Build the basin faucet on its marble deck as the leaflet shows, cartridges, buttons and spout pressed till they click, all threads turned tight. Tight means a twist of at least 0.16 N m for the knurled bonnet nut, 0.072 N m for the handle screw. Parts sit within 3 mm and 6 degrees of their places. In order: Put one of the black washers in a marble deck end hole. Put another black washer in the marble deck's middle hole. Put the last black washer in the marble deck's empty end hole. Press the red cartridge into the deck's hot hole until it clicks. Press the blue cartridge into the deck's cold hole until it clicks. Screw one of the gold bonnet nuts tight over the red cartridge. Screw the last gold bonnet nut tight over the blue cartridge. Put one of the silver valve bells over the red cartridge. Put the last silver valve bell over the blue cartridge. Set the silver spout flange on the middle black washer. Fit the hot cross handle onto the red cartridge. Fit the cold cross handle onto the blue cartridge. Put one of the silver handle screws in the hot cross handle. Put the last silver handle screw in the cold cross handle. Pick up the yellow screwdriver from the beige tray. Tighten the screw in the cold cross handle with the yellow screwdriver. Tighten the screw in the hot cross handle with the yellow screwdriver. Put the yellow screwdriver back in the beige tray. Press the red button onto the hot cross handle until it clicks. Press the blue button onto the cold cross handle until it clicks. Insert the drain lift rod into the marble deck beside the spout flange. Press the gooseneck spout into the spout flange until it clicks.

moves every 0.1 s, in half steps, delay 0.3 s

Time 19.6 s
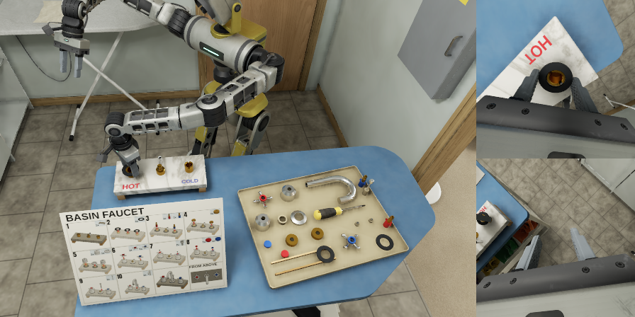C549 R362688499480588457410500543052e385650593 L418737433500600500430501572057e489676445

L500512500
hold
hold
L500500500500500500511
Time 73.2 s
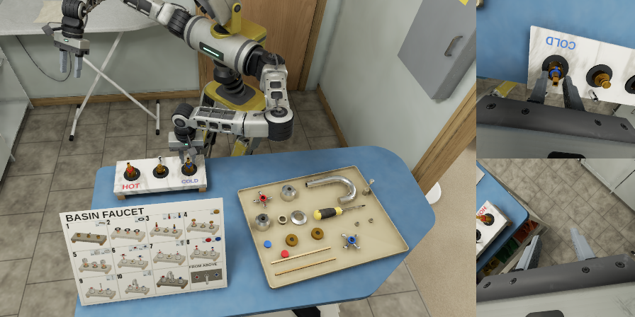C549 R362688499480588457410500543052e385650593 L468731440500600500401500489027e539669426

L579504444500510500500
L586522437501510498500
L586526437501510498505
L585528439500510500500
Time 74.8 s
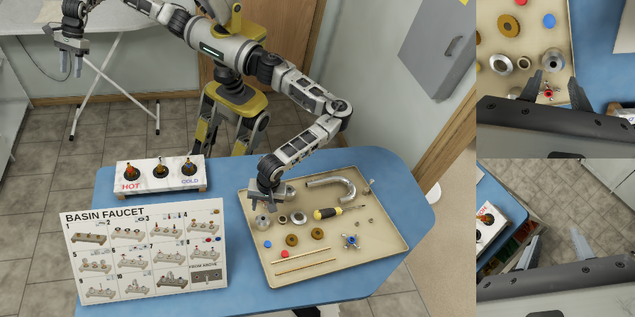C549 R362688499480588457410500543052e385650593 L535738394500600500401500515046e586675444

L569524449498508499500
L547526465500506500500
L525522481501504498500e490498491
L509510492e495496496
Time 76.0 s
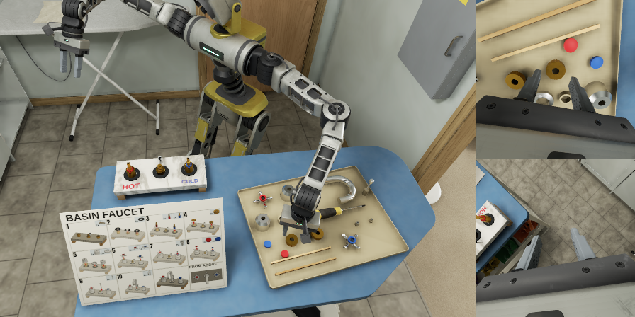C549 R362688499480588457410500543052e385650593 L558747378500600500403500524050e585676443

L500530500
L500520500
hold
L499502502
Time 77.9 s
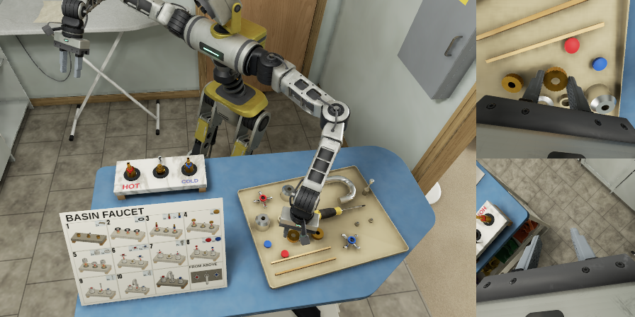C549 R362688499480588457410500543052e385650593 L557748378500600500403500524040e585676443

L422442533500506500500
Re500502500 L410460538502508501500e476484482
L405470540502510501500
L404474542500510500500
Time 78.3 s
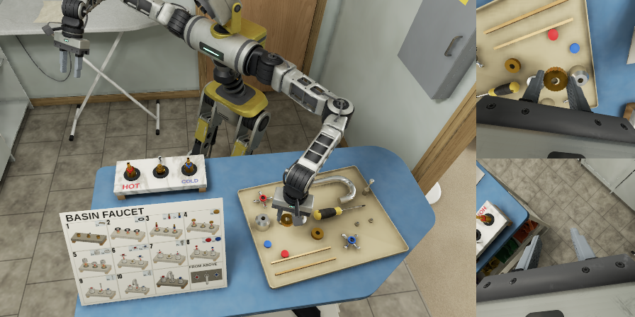C549 R362688499480588457410500543052e385650593 L548728382500600499404500526040e586674444

L404478542502508501500
L404478542502508501500
L404478542500508500500
L404480542500508500500
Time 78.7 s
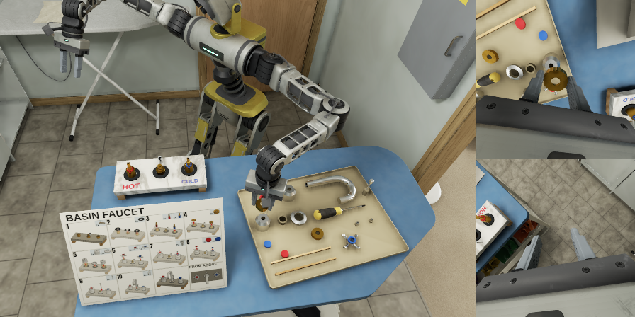C549 R362688499480588457410500543052e385650593 L527721391500600499406500533040e580671440

L404480542500510500500
L402482542500510500500e433476478
L402482542502508501500e428474481
L402482542499508502500e421480483
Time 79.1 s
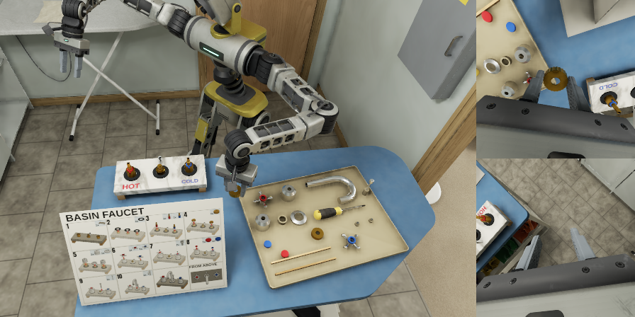C549 R362688499480588457410500543052e385650593 L506716400500600500408500538040e569668433

L404484544499508502500
L404486542500508500500
L402486542500510500500
L402488542499510502500
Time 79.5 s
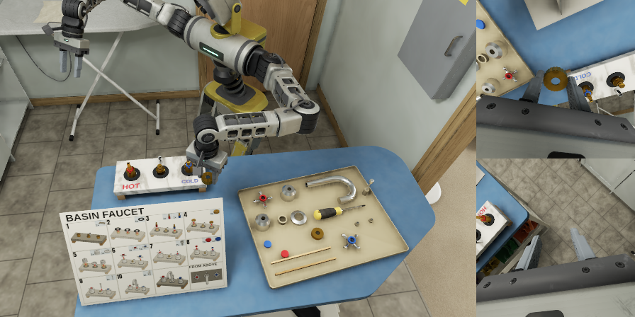C549 R362687499480588457410500543052e385650593 L485712408500600500411500545040e554664429

L404488542499508502500
L404490544500508500500
L402490544500510500500
L402490544500510500500
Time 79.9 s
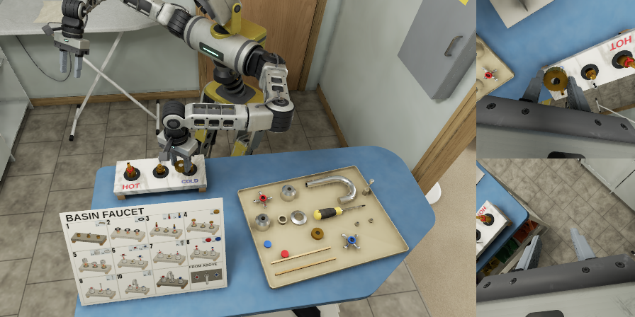C549 R362688499480588457410500543052e385650593 L463710417500600500414500551040e534661427

L404492542499508502500
L404504542499508502500
L409518540499508502500
L429546531500506500500
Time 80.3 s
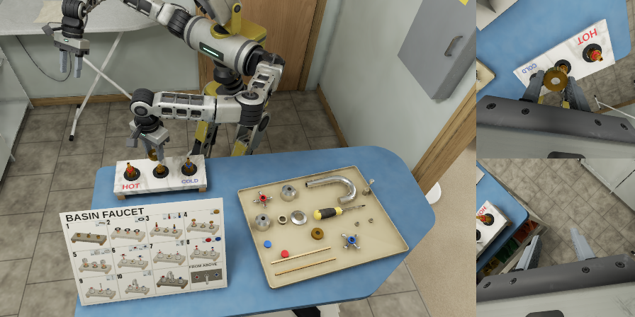C549 R362688499480588457410500543052e385650593 L442707426501600500417501556040e513659432

L451568520500504500500
L475564506
L491546501499502502500
L500524500
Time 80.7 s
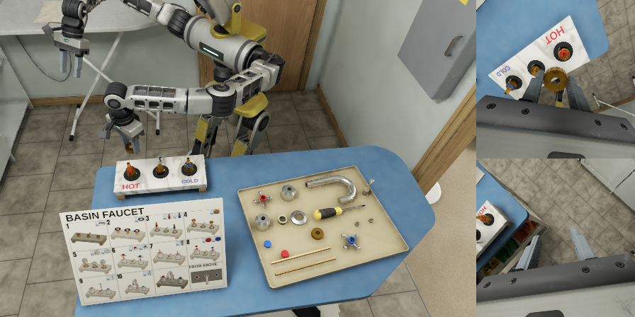C549 R362688499480588457410500543052e385650593 L423712435501600500421500561040e494662441

hold
hold
hold
L495508490
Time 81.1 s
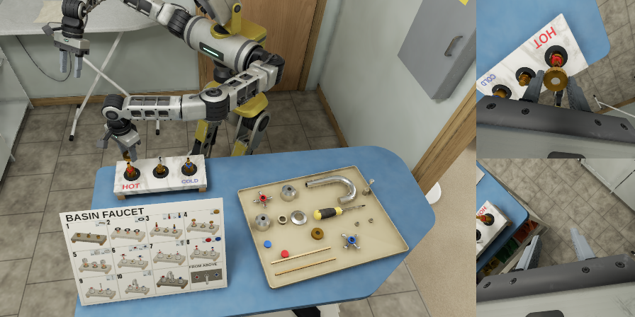C549 R362688499480588457410500543052e385650593 L420722436500600500422500562040e491668443

L489518484
L489522488
L495518496
L500518500
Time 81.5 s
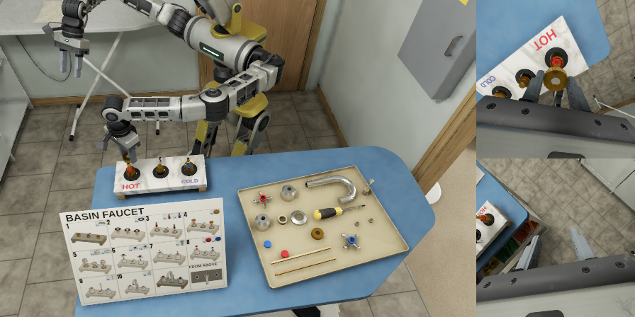C549 R362688499480588457410500543052e385650593 L419724434500600500421500562040e491668443

L500520500
L501532498
L500540500
L500536500
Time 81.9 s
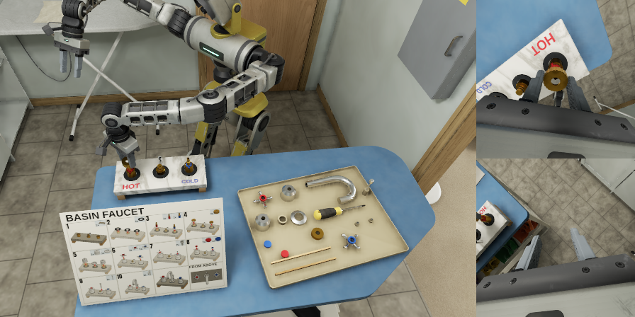C549 R362688499480588457410500543052e385650593 L418728433500600500422500562040e489671444

L500524500
L500512500
hold
hold
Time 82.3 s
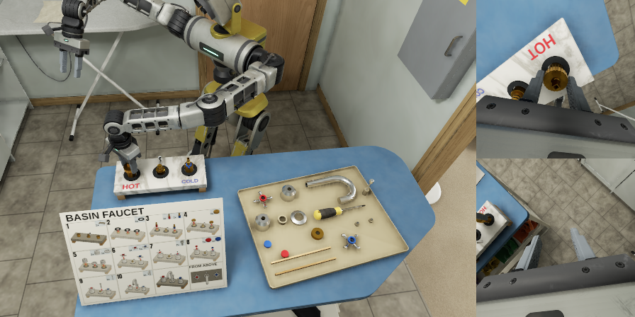C549 R362688499480588457410500543052e385650593 L418735433500600500421500562040e489674444

L500502500500546500500
L500502500500590500500
L500502500500606500500
L500502500500608500500
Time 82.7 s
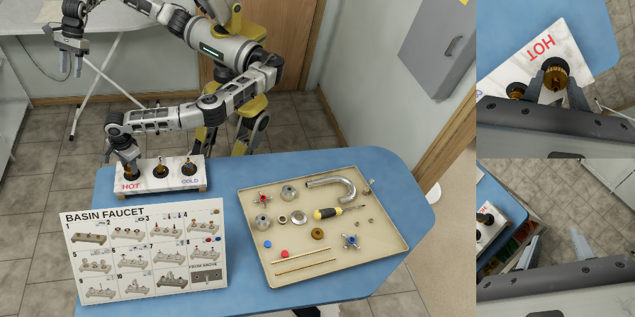C549 R362688499480588457410500543052e385650593 L418736433500600500424500565040e489675444

L500502500500610500500
L500502500502610501500
L500502500502608501500
L500502500500608500500
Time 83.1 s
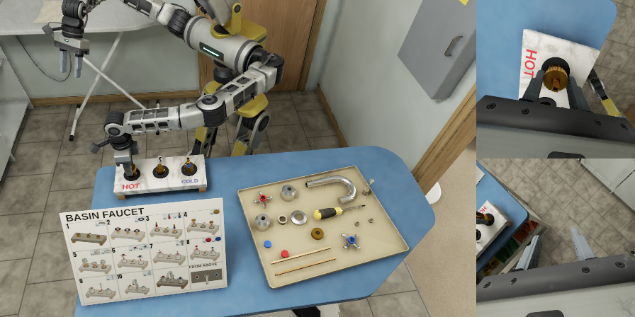C549 R362688499480588457410500543052e385650593 L418736433500600500493500600040e489675444

L500502500500610500500
L500502500502610501500
L500502500500608500500
L500502500500608500500
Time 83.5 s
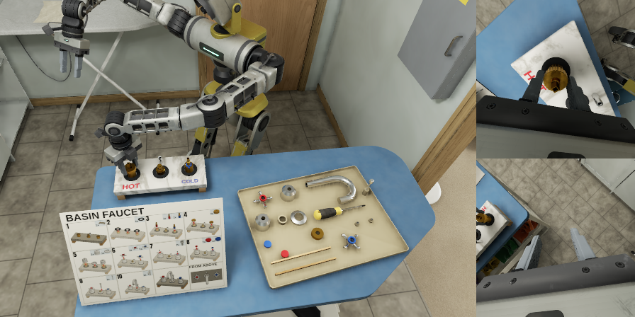C549 R362688499480588457410500543052e385650593 L418736433500600500568500573040e489676444

L500502500501608498500
L500502500500610500500
L500502500500610500500
L500502500501608498500
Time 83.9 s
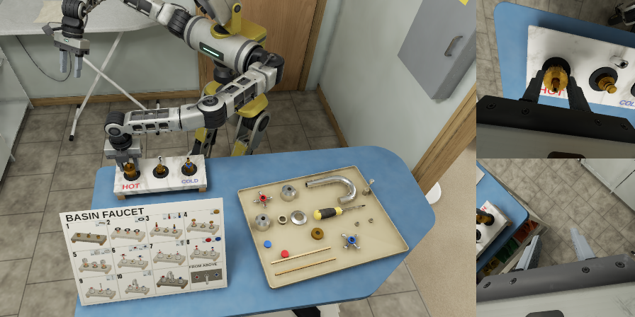C549 R362688499480588457410500543052e385650593 L418736433500600500600500501040e489676444

L500502500500608500500
L500502500500602500500
L500502500500564500500
hold
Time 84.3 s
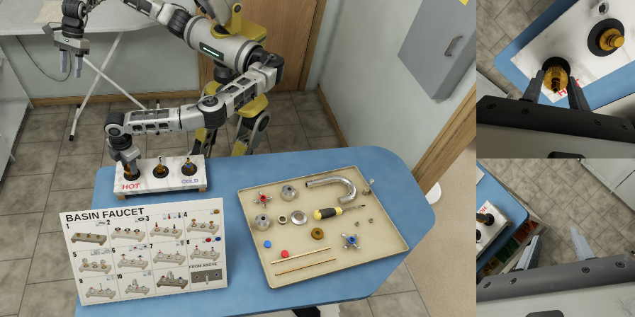C549 R362688499480588457410500543052e385650593 L418736433500600500569500428040e489677444

L500502500500504500500
hold
hold
L500502500500498500513
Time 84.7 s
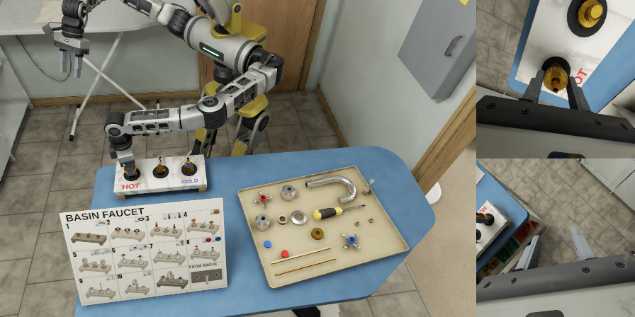C549 R362688499480588457410500543052e385650593 L418736433500600500537500407040e489677444

hold
hold
L500500500500500500500
L500500500500494500500
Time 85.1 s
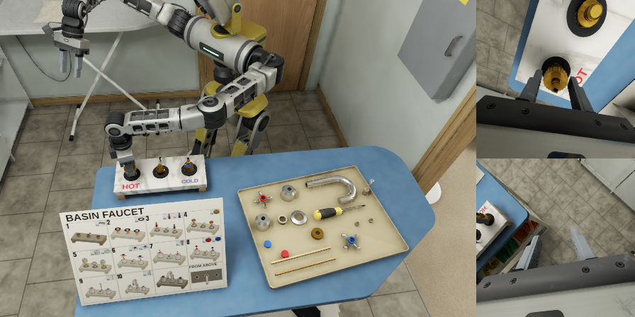C549 R362688499480588457410500543052e385650593 L418737433500600500537500407053e489677444

L500500500500456500500
L500498500500416500500
L500498500500396500500
L500498500500392500500
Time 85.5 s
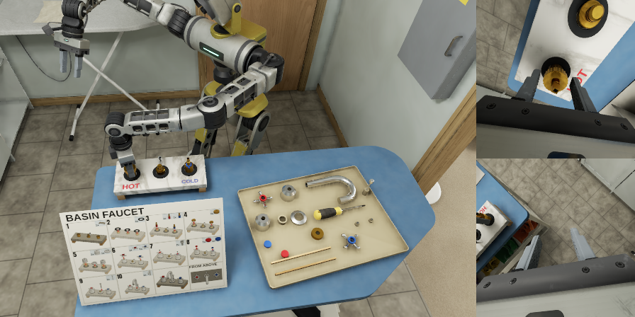C549 R362688499480588457410500543052e385650593 L418737433500600500542500409053e489677444

L500500500500394500500
L500500500500394500500
L500500500500394500500
L500500500500394500500
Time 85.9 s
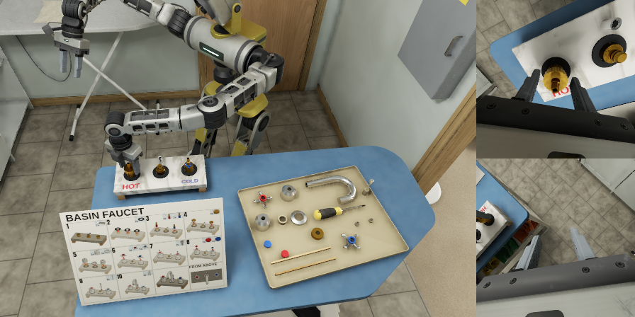C549 R362688499480588457410500543052e385650593 L418737433500600500589500455053e489677444

L500500500500392500500
L498500499500392500500e499492502
L498500499500394500500
L500500500500394500500
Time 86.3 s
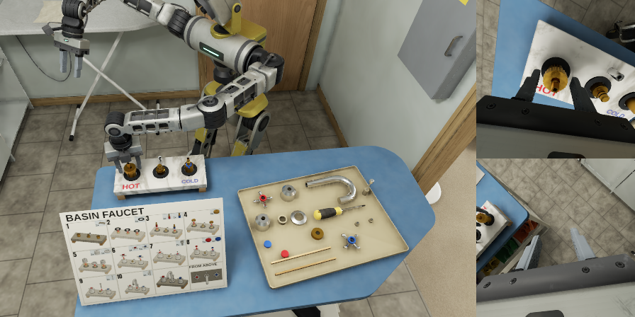C549 R362688499480588457410500543052e385650593 L418737433500600500591500541053e489677444

L500500500500394500500
L500500500500394500500
L500500500500392500500
L500500500500392500500
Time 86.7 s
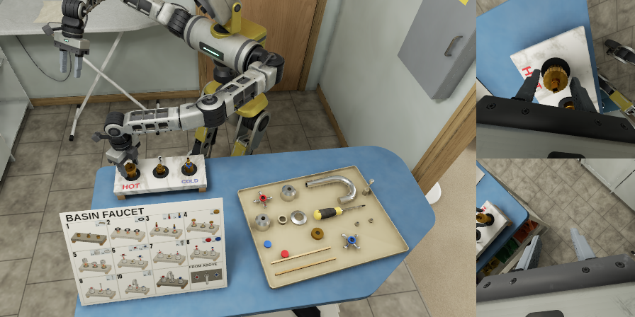C549 R362688499480588457410500543052e385650593 L418737433500600500534500594053e489676444

L500498500500394500500
L500500500500394500500
L501500498499394497500
L501500498501394498500
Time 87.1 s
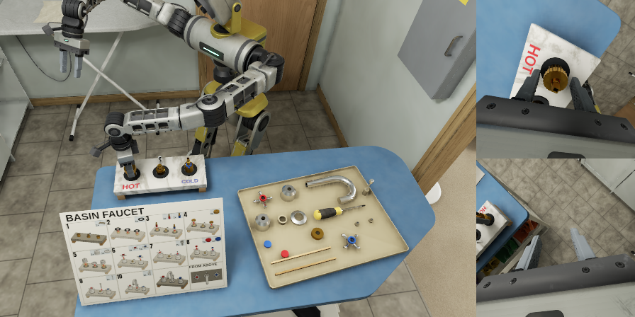C549 R362688499480588457410500543052e385650593 L418737433500600500456500590053e489675444

L499500502500394500500
L500500500500392500500
L500500500500392500500
L500500500500394500500
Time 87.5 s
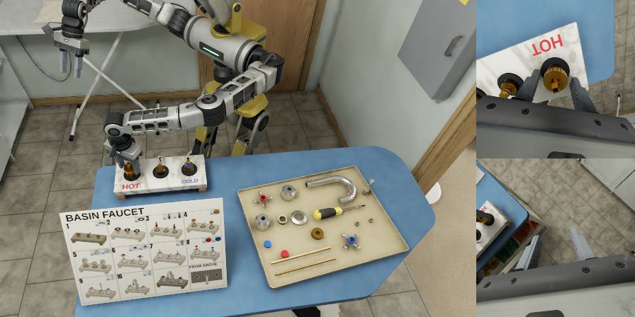C549 R362688499480588457410500543052e385650593 L418737433500600500405500531053e488675445

L502500501500394500500
L500500500500394500500
L500500500500394500500
L500500500501400498500
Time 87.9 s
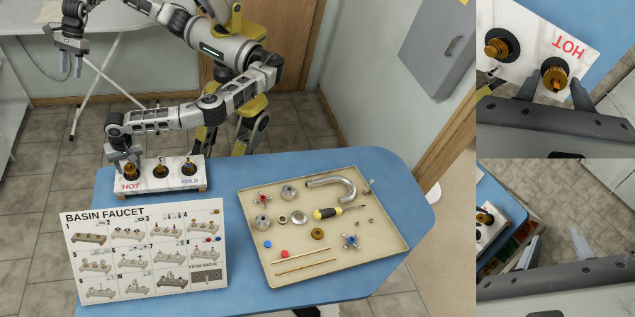C549 R362688499480588457410500543052e385650593 L418737433500600500412500453053e489675444

L500500500501436498500
hold
hold
hold
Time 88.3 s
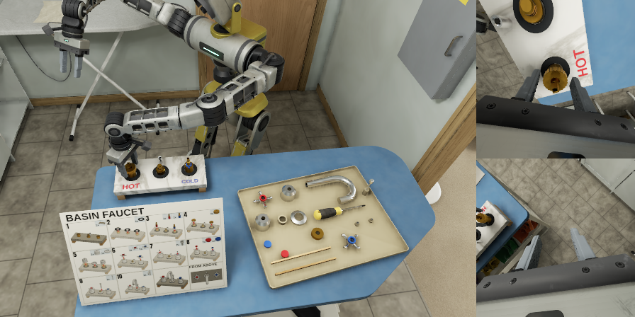C549 R362688499480588457410500543052e385650593 L418736433500600500467501406053e489674444

L500500500500500500481
hold
hold
hold
L500500500499524502500
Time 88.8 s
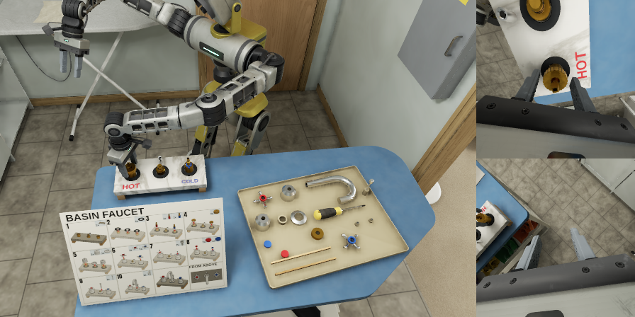C549 R362688499480588457410500543052e385650593 L418736433500600501470501404041e488674445

L500500500499568502500
L500500500500596500490
L500500500498604499500
L500500500500606500500
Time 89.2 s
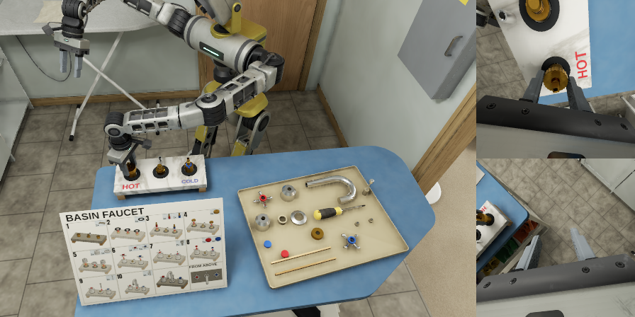C549 R362688499480588457410500543052e385650593 L418736433500600501468501405040e489674444

L500500500500608500500
L500500500500608500500
L500500500500608500500
L500500500500606500500
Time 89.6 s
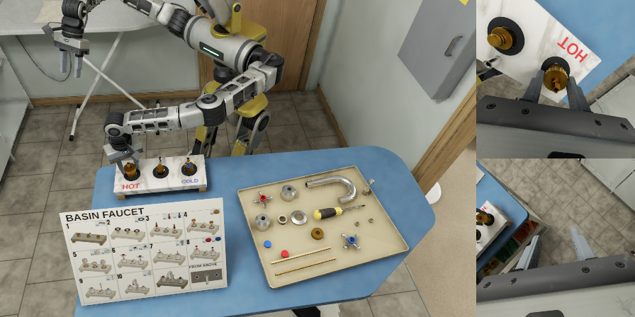C549 R362688499480588457410500543052e385650593 L418737433500600500410501456040e489675445

L500500500500606500500
L500500500502608501500
L500500500502608501500
L500500500500606500500
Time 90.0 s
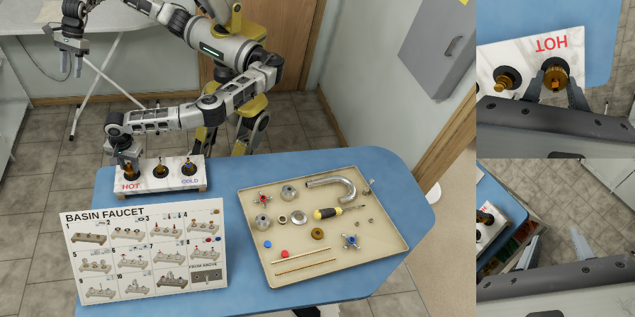C549 R362688499480588457410500543052e385650593 L418737433501600500406501535040e489675445

L500500500501606503500
L500500500502608501500
L500500500500608500500
L500500500502606501500
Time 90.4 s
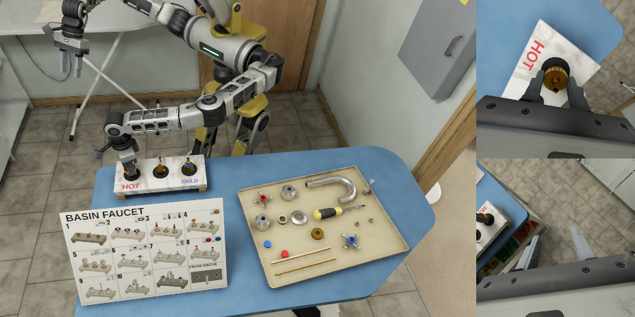C549 R362688499480588457410500543052e385650593 L418737433501600500460500591040e488676445

L500500500502606501500
L500500500502606501500
L500500500502608501500
L500500500500608500500
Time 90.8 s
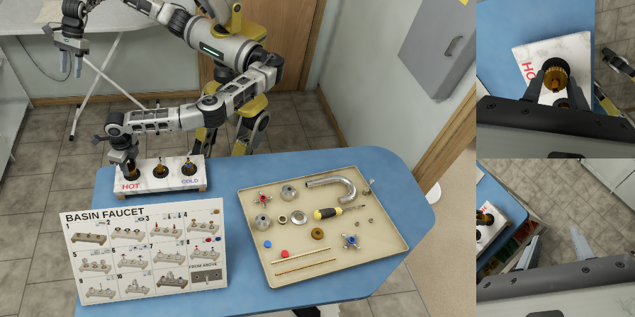C549 R362688499480588457410500543052e385650593 L418737433500600500538500593040e489676444

L500500500500606500500
L500500500501606498500
L500500500501606498500
L500500500500608500500
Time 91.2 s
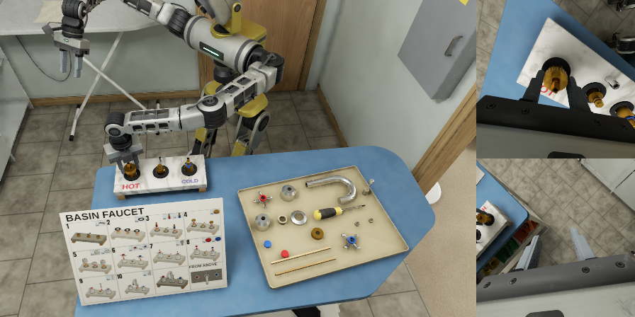C549 R362688499480588457410500543052e385650593 L418737433500600500593500537040e489676444

L500500500500608500500
L500500500501606498500
L500500500500606500500
L500500500500584500500
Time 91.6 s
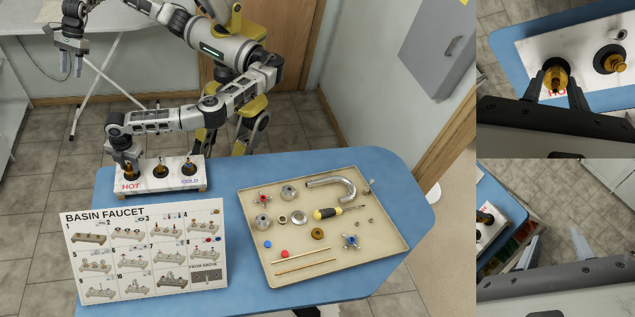C549 R362688499480588457410500543052e385650593 L418737433500600500591500459040e489677444

L500500500500542500500
hold
hold
L500500500500500500513
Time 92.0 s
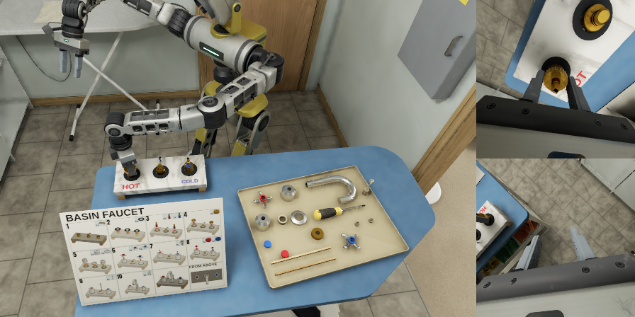C549 R362688499480588457410500543052e385650593 L418737433500600500541500409040e489677444

hold
hold
hold
L500500500500492500500
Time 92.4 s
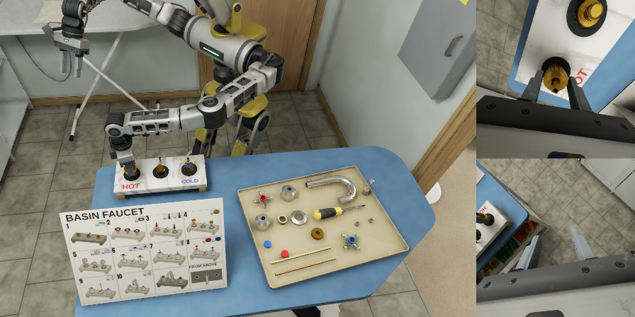C549 R362688499480588457410500543052e385650593 L418737433500600500536500407053e489677444

L500500500500454500500
L500500500500416500500
L500500500500398500500
L500500500500394500500
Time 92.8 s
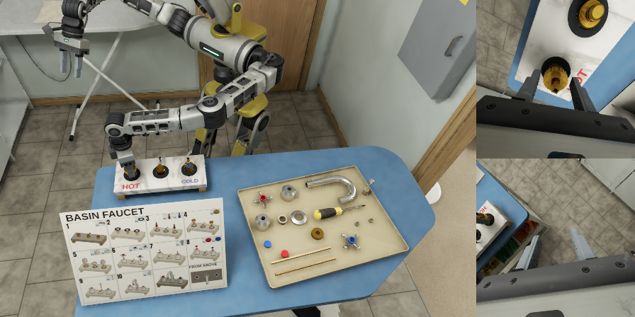C549 R362688499480588457410500543052e385650593 L418737433500600500542500409053e489677444

L500500500500392500500
L500500500500392500500
L500500500500394500500
L500500500500394500500
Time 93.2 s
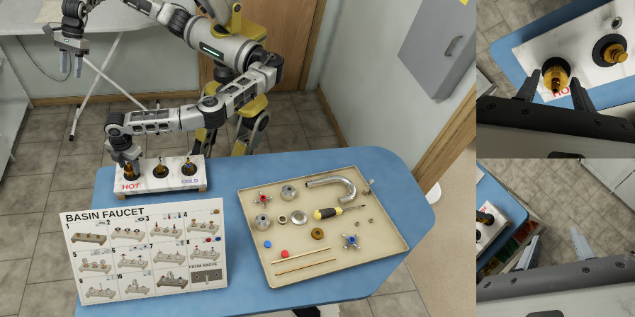C549 R362688499480588457410500543052e385650593 L418737433500600500593500463053e489677444

L500500500500392500500
L500500500500392500500
L500500500500394500500e498490499
L500500500500394500500
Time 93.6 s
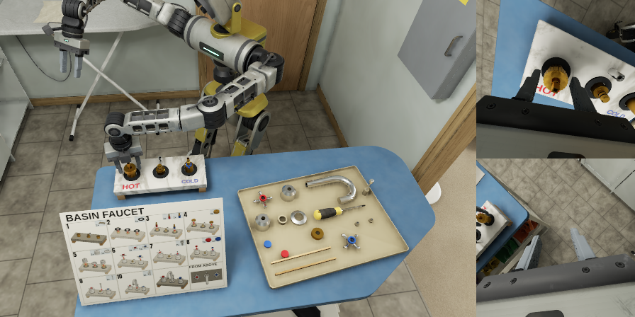C549 R362688499480588457410500543052e385650593 L418737433500600500591500541053e489677444

L500500500500394500500
L500500500500394500500
L500500500500394500500
L500500500500392500500
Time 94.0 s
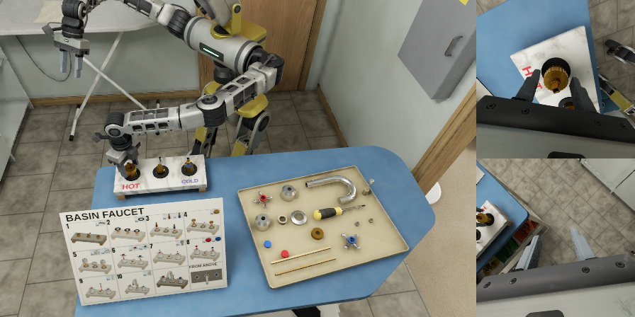C549 R362688499480588457410500543052e385650593 L418737433500600500534500594053e489675444

L500500500500392500500
L500500500500394500500
L500500500500394500500
L500500500500394500500
